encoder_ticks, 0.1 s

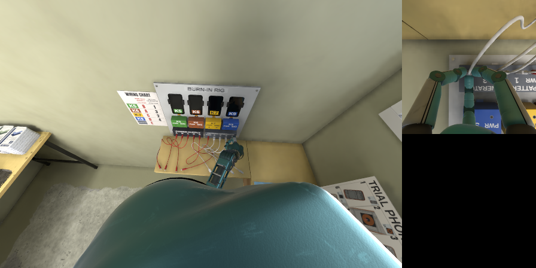R joints 58 3 92 -23 -51 -58, 363 -418 107, 72 -48 -50, 69 58 43, 6, tips 0 -14 152, 12 7 152, -5 3 147. Torso joints 774. Base. Head -30 57. Camera 90 -34 855, 47 -27 -84, -49 -87 0
2709,2077,3092,1790,1472,1383,6,0,-14,152,12,7,152,-5,3,147,774,0,0,2048,1712,2700

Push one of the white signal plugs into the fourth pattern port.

2699,2084,3086,1775,1464,1405,11,0,10,139,-17,-10,130,12,-6,134,774,0,0,2048,1712,2700
